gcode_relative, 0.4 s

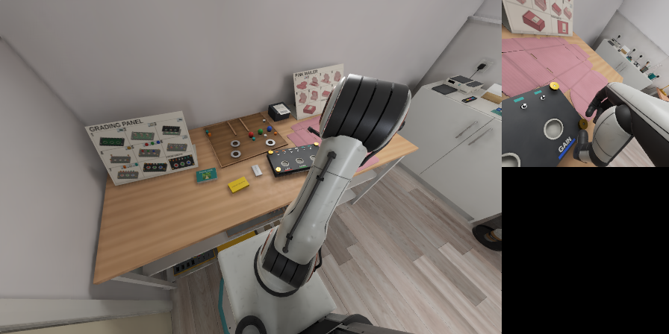R 393 -494 48, 0 1 -100, 20 -98 -1, 20, tips 24 38 154, 24 96 157, 9 62 105, -14 57 94, -31 55 84. Base. Camera 10 125 732, 58 -25 -78, -40 -92 0

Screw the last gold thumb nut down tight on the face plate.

G91 G1 X0.1 Y0.4 Z-8.7 A0.0 B0.0 C0.0 S19.3
